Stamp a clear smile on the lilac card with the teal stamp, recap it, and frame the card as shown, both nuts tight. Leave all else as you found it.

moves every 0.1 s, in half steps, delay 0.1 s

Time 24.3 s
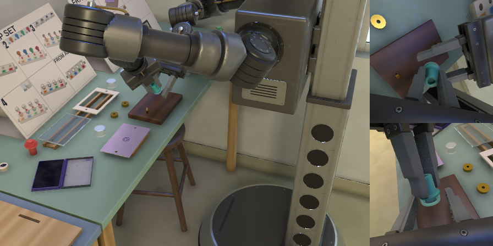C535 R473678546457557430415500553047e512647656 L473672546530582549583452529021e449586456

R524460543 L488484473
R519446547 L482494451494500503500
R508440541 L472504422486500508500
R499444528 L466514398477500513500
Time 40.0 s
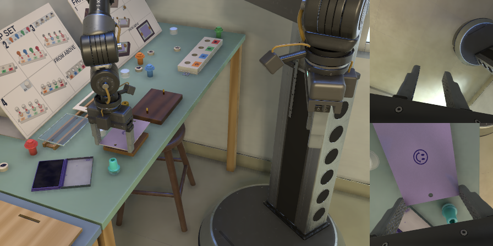C535 R447683490499600500593500464091e444575538 L550610395500600500518500598040e605515384

R533456583
R540478599
R542494605500502497500
R544500606e477498578
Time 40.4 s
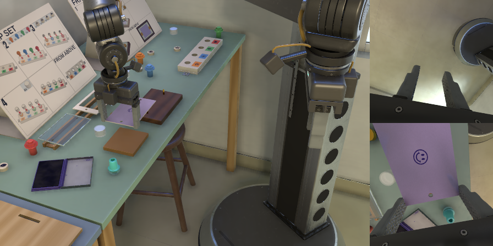C535 R452673503499600500593500463091e437568550 L550610395500600500518500598040e605515384

R542502605e483500573
R544500604500502500500
R541502598
R536506589
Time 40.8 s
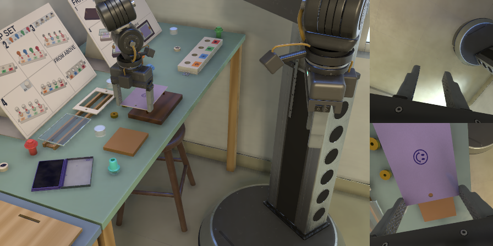C535 R460673523500600500592500462091e434568565 L550610395500600500518500598040e605515384

R527512568
R517520539501502499500
R507520513
hold
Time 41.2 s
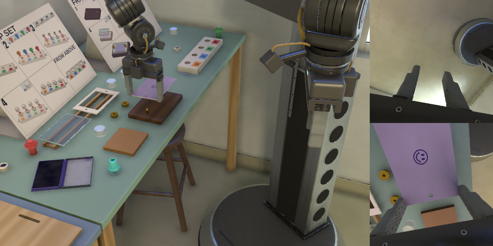C535 R466675536500600499592500461091e433571575 L550609395500600500518500598040e605515384

hold
hold
R501500501
R501502501
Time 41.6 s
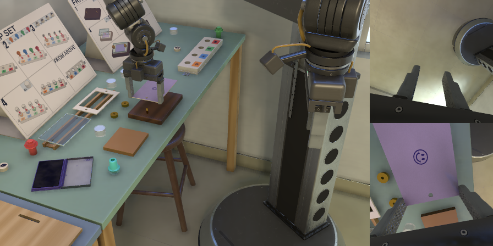C535 R466677536500600500592500460091e433572575 L550610395500600500518500598040e605515384

R500516500
R499532499
R497544500
R497542500
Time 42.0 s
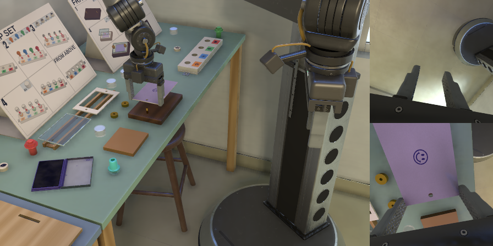C535 R466679536500600500592500460091e434574575 L550610395500600500518500598040e605515384

R499532501e508534512
R500520500e507526510
R497512500e505518509
R494510497e503510503
